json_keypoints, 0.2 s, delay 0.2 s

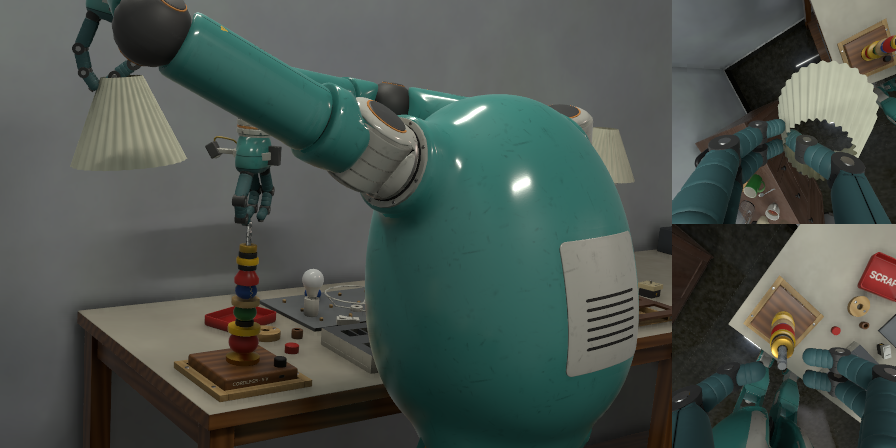R 371 148 271, 1 0 -100, 55 -84 0, 33, tips 0 -26 130, 12 25 131, -12 25 131. L 390 424 502, 13 17 -98, -61 -76 -22, 0, tips 0 8 145, 12 -6 146, -12 -6 146. Base. Camera -885 1181 601, 70 -69 -19, -69 -72 7
{"right": {"points": [369.9, 147.8, 391.3, 356.1, 170.3, 271.3, 385.1, 125.7, 271.4], "thumb": [0.0, -25.5, 129.8], "index": [11.5, 24.7, 131.0], "middle": [-11.5, 24.9, 131.1]}, "left": {"points": [374.8, 403.2, 619.1, 384.3, 416.2, 499.8, 396.5, 431.4, 504.1], "thumb": [0.0, 8.3, 145.0], "index": [11.5, -6.5, 146.4], "middle": [-11.5, -6.1, 146.4]}, "base": [0.0, 0.0, 0.000]}

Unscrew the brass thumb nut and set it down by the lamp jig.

{"right": {"points": [369.2, 148.9, 349.4, 355.3, 172.0, 229.5, 384.4, 127.4, 229.3], "thumb": [0.0, -25.6, 129.7], "index": [11.5, 24.4, 130.9], "middle": [-11.5, 25.0, 131.0]}, "left": {"points": [374.9, 403.2, 619.4, 384.4, 416.1, 500.1, 396.6, 431.4, 504.4], "thumb": [0.0, 0.9, 141.6], "index": [11.5, -1.0, 144.1], "middle": [-11.5, -0.6, 144.3]}, "base": [-0.1, -0.1, 0.000]}
